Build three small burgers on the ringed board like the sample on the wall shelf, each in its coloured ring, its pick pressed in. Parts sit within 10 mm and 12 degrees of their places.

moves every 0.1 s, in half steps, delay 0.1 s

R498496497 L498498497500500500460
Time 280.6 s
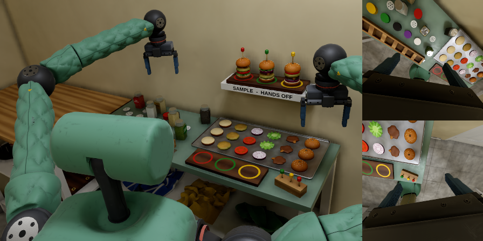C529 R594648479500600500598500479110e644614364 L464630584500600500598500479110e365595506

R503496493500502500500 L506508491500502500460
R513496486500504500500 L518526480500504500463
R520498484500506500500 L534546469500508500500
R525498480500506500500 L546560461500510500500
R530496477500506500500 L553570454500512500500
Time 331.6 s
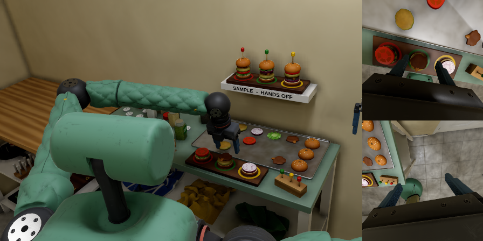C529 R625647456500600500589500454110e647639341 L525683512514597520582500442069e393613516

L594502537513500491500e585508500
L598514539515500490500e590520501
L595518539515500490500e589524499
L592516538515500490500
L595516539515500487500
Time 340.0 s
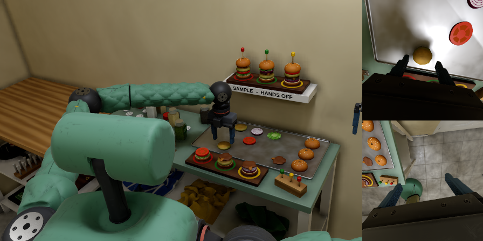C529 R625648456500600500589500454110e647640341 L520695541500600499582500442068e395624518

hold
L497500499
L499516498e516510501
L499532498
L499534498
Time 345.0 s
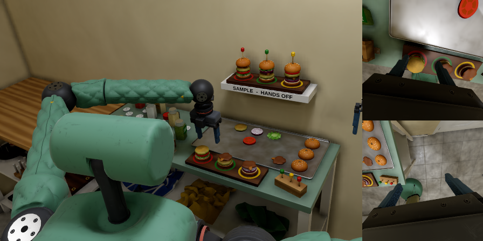C529 R625648456500600500589500454110e647640341 L509682530507599510582500442069e379615515

L591518558524500481500e574522512
L591520558525500480500
L594518559528500481500
L593520557528500481500
L592518556526500482500
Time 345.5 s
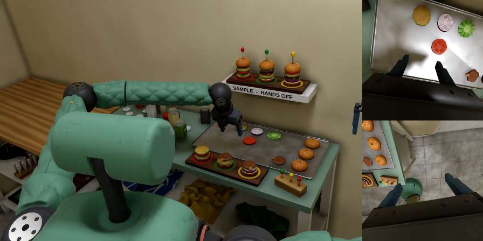C529 R625648456500600500589500454110e647639341 L534688546522592531582500442069e396619517

L589520555523500484500
L580516549520500486500
L568514543514500488500
L550510531509500492500
L531506520505500497500
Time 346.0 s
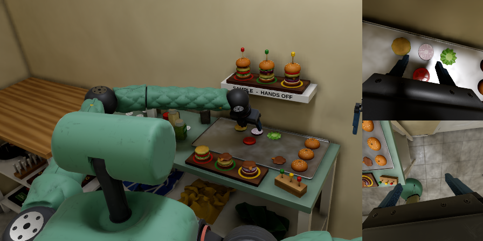C529 R625648456500600500589500454110e647639341 L554693559531584544582500442069e412625517

L516500509
hold
hold
hold
L503516508
L510534518
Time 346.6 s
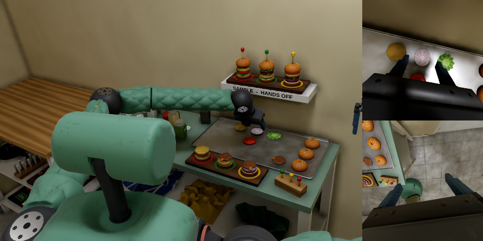C529 R625648456500600500589500454110e647639341 L556693560532584545582500442069e414627517

L512538518
L509526513
L505510507
L498500501
hold
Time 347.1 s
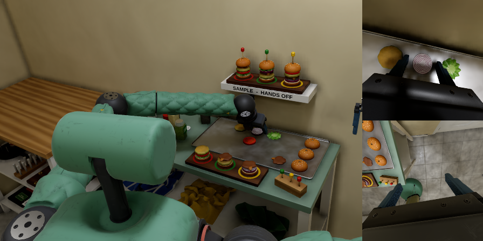C529 R625648456500600500589500454110e647639341 L559701564532584545582500442069e418631517

L496496498500500500477
hold
hold
hold
hold
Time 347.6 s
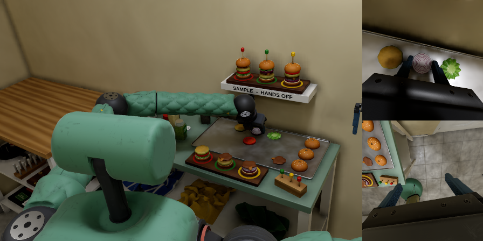C529 R625648456500600500589500454110e647639341 L559701563531584545582500442048e418631517

hold
L489478488500500500497
L478458472
L460452450
L446462428
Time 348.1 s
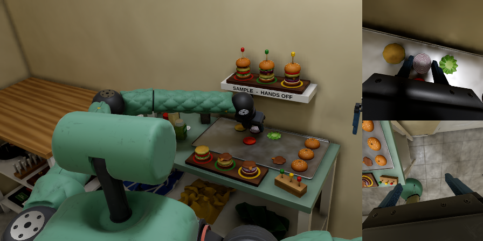C529 R625648456500600500589500454110e647639341 L554695558532584545582500442047e412626517

L437472419
L435474416e450470498
L435476416e452474497
L437474415e452478497
L435476413e452482497
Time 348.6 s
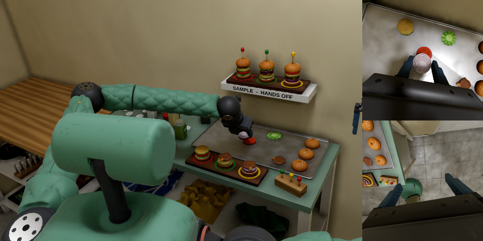C529 R625648456500600500589500454110e647640341 L538688537532583545582500442047e396618517

L435476413e453480496
L438478417e459482494
L436476418e461482493
L442480423e467486494
L450490435e473492497
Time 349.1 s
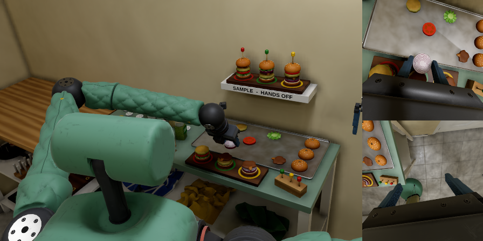C529 R625647456500600500589500454110e647639341 L522683516532584545582500442047e383611515

L467504455
L480512475
L492510488
hold
hold
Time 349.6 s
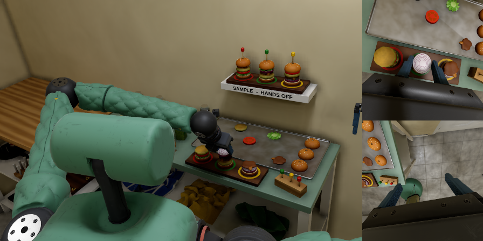C529 R625648456500600500589500454110e647639341 L518685510531584545582500442047e380611514

L496496498
L496498498
L496508498
L499516498
L499516498
L497508499500500500521
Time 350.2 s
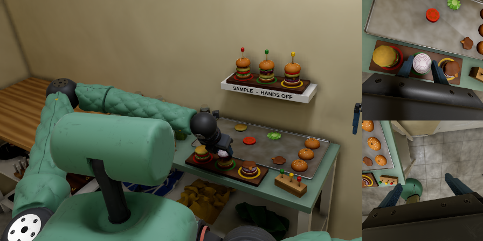C529 R625648456500600500589500454110e647639341 L518687510531584545582500442047e381613515

L497502499
hold
hold
hold
hold
L501476504
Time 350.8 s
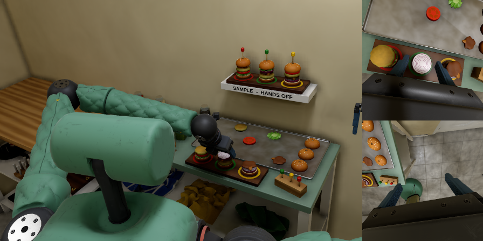C529 R625648456500600500589500454110e647639341 L518688510531584544582500442068e381613515

L504456517
L515460546
L524482573
L532502592e527520508
L533514594e528524510
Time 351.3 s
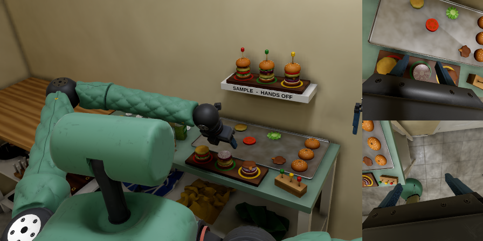C529 R625648456500600500589500454110e647639341 L522682521531584544582500442068e382612515

L531518595e534530511
L531518590e534532511
L532518592
L531518590
L529518592
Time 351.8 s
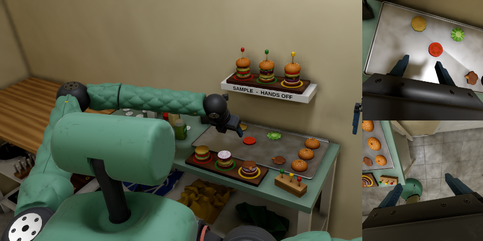C529 R625648456500600500589500454110e647639341 L532688549531584544582500442068e390619517

L530516589
L526514579
L523512569
L517508549
L511504534
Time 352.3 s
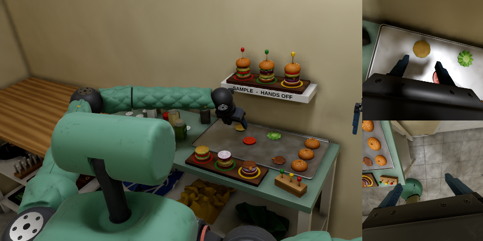C529 R625648456500600500589500454110e647640341 L539693567531584544582500442068e399626518

hold
L499496503
L497496499
hold
L498500501
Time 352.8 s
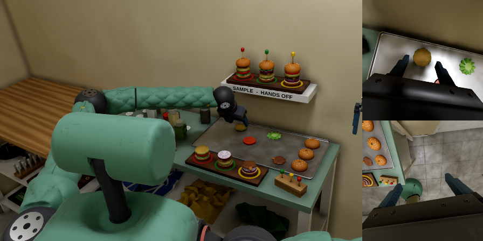C529 R625648456500600500589500454110e647640341 L540693571531584544582500442068e400626518

L505516507
L510532515
L511534516
L509526513
L503510505
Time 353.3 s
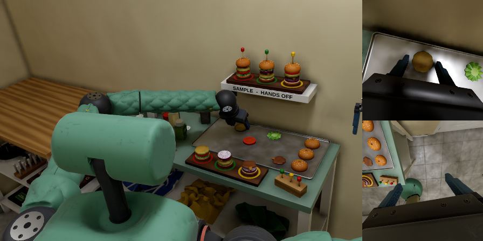C529 R625648456500600500589500454110e647639341 L542700574531584544582500442068e403631519

L500500500
hold
L497496499502500499481
hold
hold
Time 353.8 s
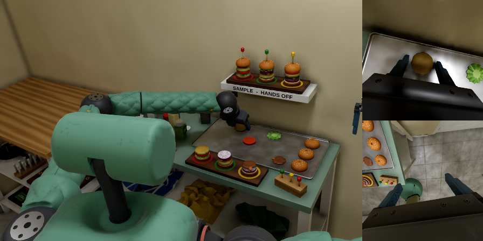C529 R625648456500600500589500454110e647640341 L543701575532584545582500442062e404631519

hold
hold
hold
L498496497500500500497
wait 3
L497472492
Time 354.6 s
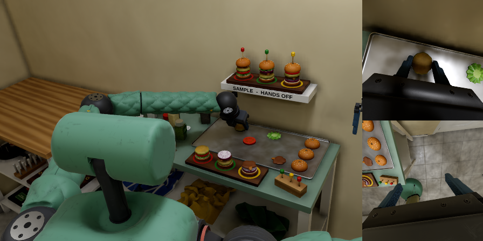C529 R625648456500600500589500454110e647640341 L543701574532584545582500442050e404631519

L497450478
L495446447e499470496
L494458417e497468495
L491472399
L493484395
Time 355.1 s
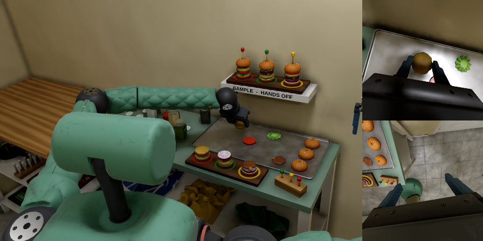C529 R625648456500600500589500454110e647640341 L542691562532583545582500442050e400622518

L493490391
L493490391
L491490392
L493490391
L493490391
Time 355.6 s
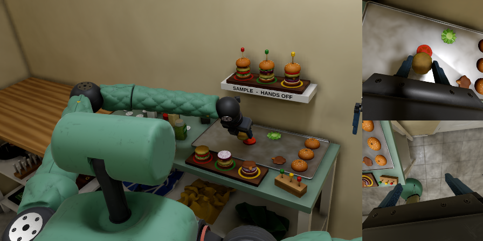C529 R625648456500600500589500454110e647639341 L540689534532583545582500442050e399617517

L493490391e521484495
L492490394e525484495
L492490396e528488495
L492490404e531490496
L494490421e529494497
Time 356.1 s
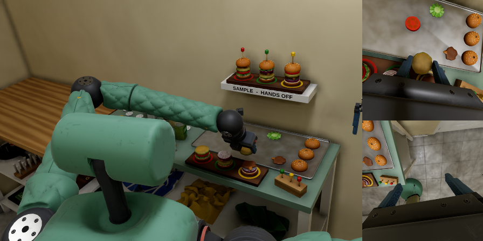C529 R625648456500600500589500454110e647639341 L539687506532583545582500442050e403612515

L496492442e525498497
L495496457e519500499
L495496479
hold
hold
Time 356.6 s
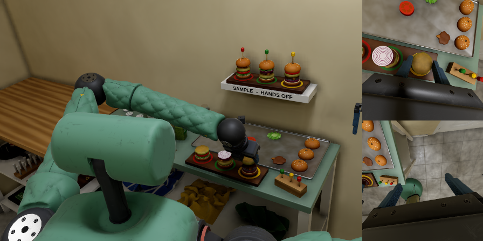C529 R625648456500600500589500454110e647639342 L538686495532584545582500442050e406610514

hold
L499508498
L501516497
L499516498
L499508498499500498518
hold
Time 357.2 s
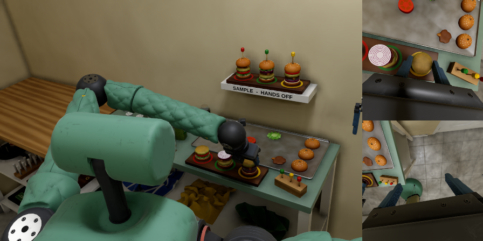C529 R625648456500600500589500454110e647639341 L538689495531584545582500442050e406612515

L499498498500500500500
hold
hold
hold
L496496498
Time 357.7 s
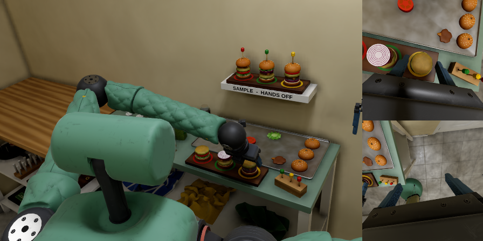C529 R625648456500600500589500454110e647639341 L538690495532584545582500442068e407612515

hold
hold
L502474499498504501500
L508454502496508505500
L519454506492516510500
L530468511490524517500
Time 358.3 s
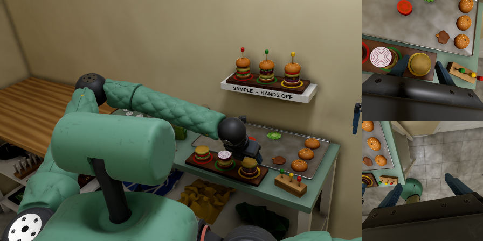C529 R625648456500600500589500454110e647639341 L540683496531586540578501437068e407609514

L535486515488528518500
L535502512488530518500
L532512512488530518500
L530514511488528518500
L527516511488528518500
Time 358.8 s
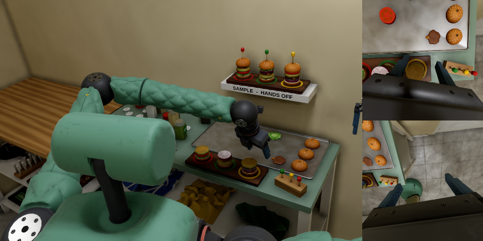C529 R625648456500600500589500454110e647639342 L549684499525594525560505421068e414612514

L527516508488528518500
L528516510490528517500
L527516511491528518500
L528518512489530520500
L531516513488528518500
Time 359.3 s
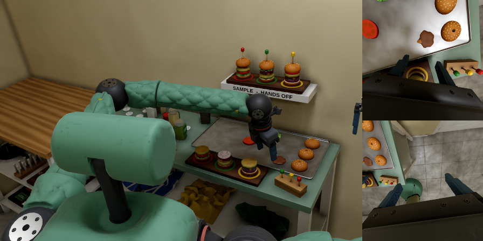C529 R625648456500600500589500454110e647639341 L557689502512599510537505407068e426619513

L535520515488528518500
L537520515491526516500
L534516513495516511500
L525512512498506504500
L512504506
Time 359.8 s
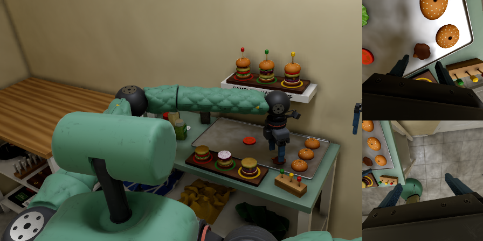C529 R625648456500600500589500454110e647639342 L566694507500600500517500401068e440625510

hold
L497496499
hold
L499500498
L498516497
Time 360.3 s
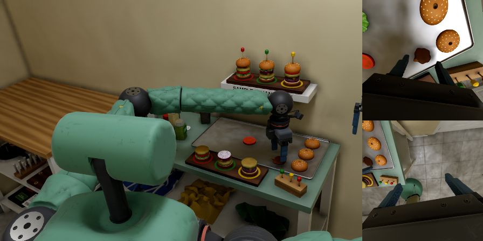C529 R625648456500600500589500454110e647639341 L567695507500600500517500401068e441626510

L496532498
L496534498e513524498
L497526499e515520497
L499510498
hold
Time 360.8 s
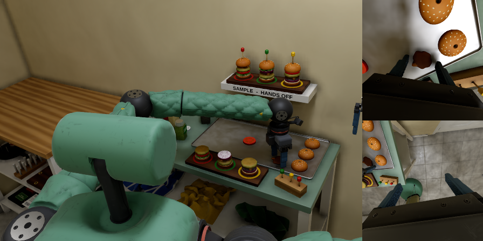C529 R625648456500600500589500454110e647639342 L567702507500600500517500401068e441629511

hold
L497496499500500500472
hold
hold
hold
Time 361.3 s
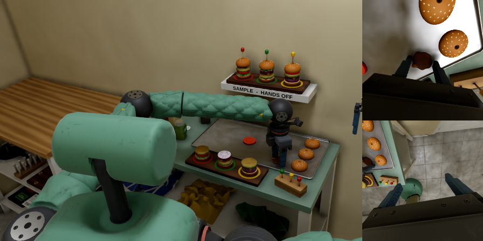C529 R625648456500600500589500454110e647639342 L567702507500600500517500401046e441629511

hold
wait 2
L496496498502500499496
hold
L496498498500500500500
L499498498
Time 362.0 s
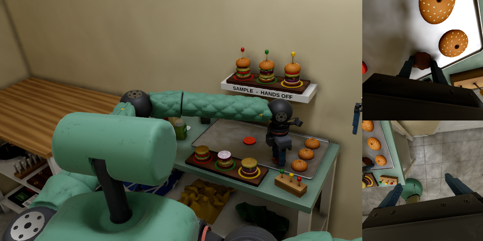C529 R625648456500600500589500454110e647639342 L567702507500600500517500401044e441629511

hold
hold
hold
L493472500500498500500
L486448500500494500500
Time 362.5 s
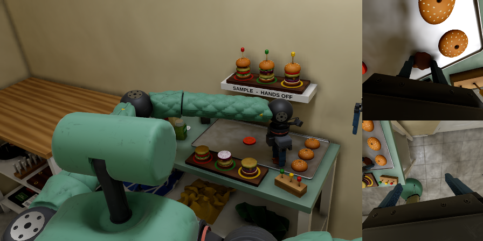C529 R625648456500600500589500454110e647639342 L567701507500600500517500402043e441628511

L463432506502486499500
L438434509500480500500
L415450517500474500500
L402470519500468500500e419480517
L400484520498466501500e420484514
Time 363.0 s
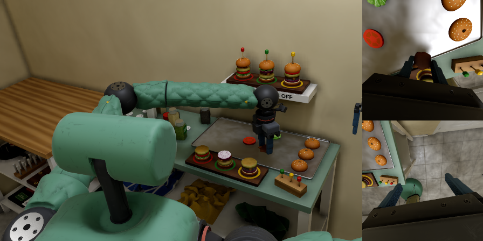C529 R624647456500600500589500454110e647639342 L551688511501600501536500407043e424619514

L397484520498464501500e416486512
L399486519498464501500e415492510
L400484518500464500500e417492506
L399484519500464500500e417492504
L399486519500466500500e415494500
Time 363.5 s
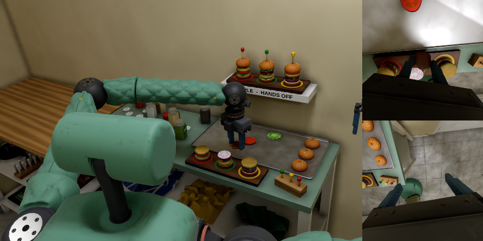C529 R625648456500600500589500454110e647639341 L525685516501600500564500424043e398614516

L397486520498468501500e416494497
L402486519498472501500e418496494
L410490518500476500500e425500493
L426498512500482500500e442506494
L448506509
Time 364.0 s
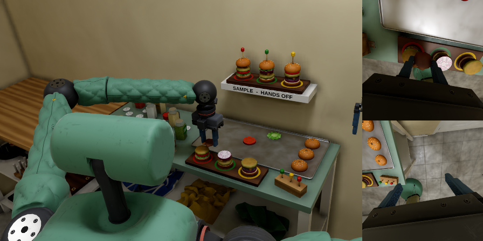C529 R625647456500600500589500454110e647639341 L501683521501600500581500441043e375612514

L469514504
L487510502
hold
hold
L498498497500498500500
hold
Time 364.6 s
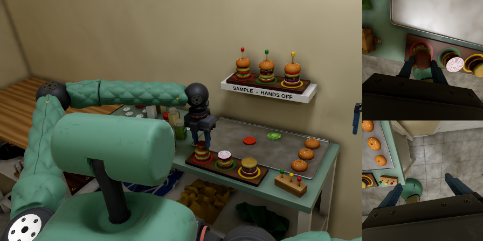C529 R625648456500600500589500454110e647640341 L497685522500600500582500442043e371613514

hold
L497506499
L499514498
L499516498
L499508498500502500525
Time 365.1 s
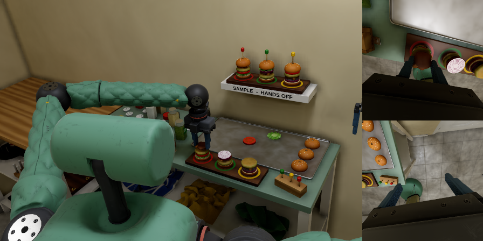C529 R625648456500600500589500454110e647640341 L497688522500600500582500443043e372615514

L496502498
hold
hold
hold
hold
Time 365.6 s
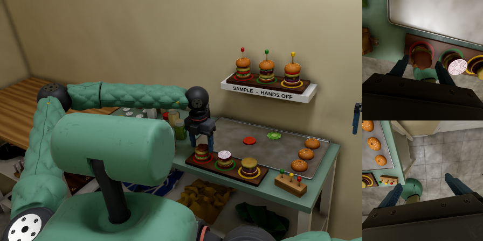C529 R625648456500600500589500454110e647640341 L497688522500600500581500442068e371615514

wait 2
L506474501502500499500
L519454506503500498500
L550458516508500494500e551482504
L580480525513500491500
L595498532516500489500
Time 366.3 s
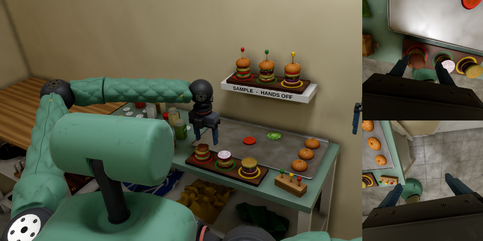C529 R625647456500600500589500454110e647640341 L507682525504600505581500442068e380611514

L597508535520500486500
L600512536521500485500e585512507
L602510534522500482500e588512505
L600510533522500482500
L602510534525500483500
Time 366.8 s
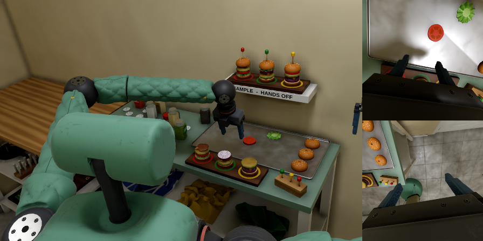C529 R625648456500600500589500454110e647639341 L534685535516596522582500442068e399613516

L600510536525500483500
L600508536523500484500
L600510536521500485500
L598510532519500485500
L585514529515500487500
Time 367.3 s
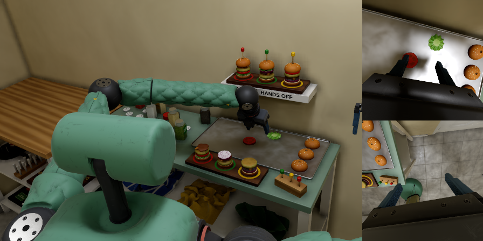C529 R625648456500600500589500454110e647639341 L561688544528588539581500442068e420618514

L568516524513500491500
L545518515
L523520509
L507512503
hold
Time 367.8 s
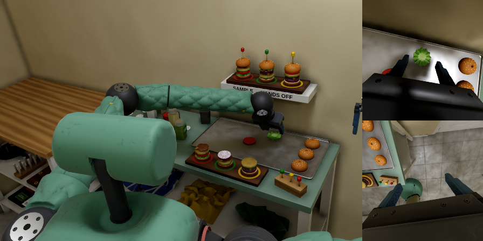C529 R625648456500600500589500454110e647639342 L572693548531584544581500442068e430622513

hold
hold
L506516508
L510532518
L511536519
L507526514
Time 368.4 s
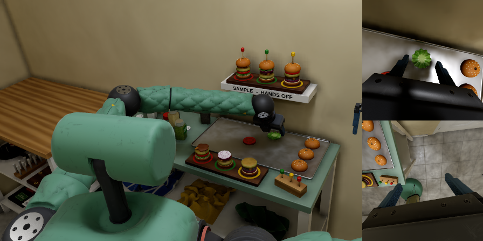C529 R625648456500600500589500454110e647639341 L574698550531584544582500442068e433626513

L503510505
hold
hold
L496498498502498499479
L497498499
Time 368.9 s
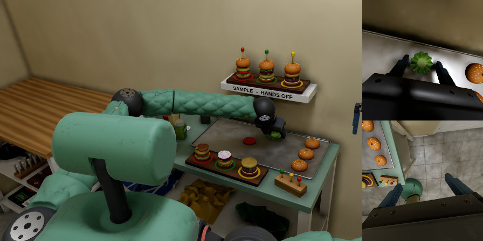C529 R625647456500600500589500454110e647639341 L575701552531584544582500442068e433627513

L499498498500500500500
hold
hold
hold
L485476489499500498495
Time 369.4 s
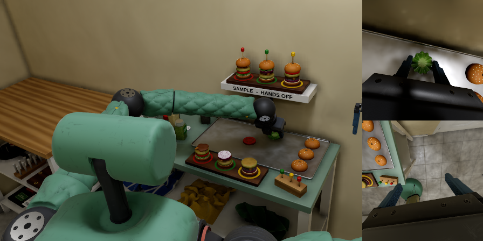C529 R625648456500600500589500454110e647639341 L575701552531584545582500442051e434627513

L470456477
L445452463e459464504
L425462445e444464507
L412466436
L411470435
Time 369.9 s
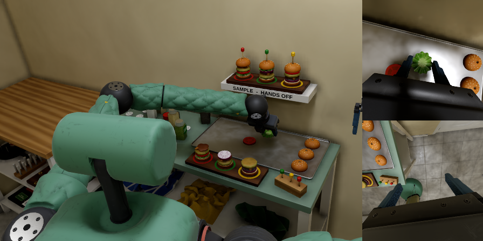C529 R625647456500600500589500454110e647639341 L563692543532583545582499442050e418617515

L411474435
L413474434
L410472433
L410472433
L411474435
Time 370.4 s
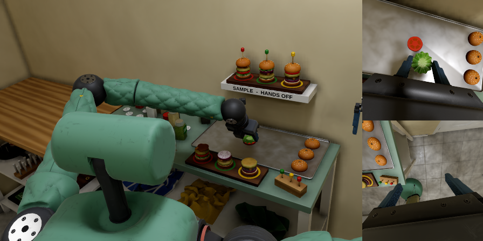C529 R625648456500600500589500454110e647639341 L540685526532584545582499442050e397609515

L414474435
L420480441e443480491
L432486450
L451500464
L471512476
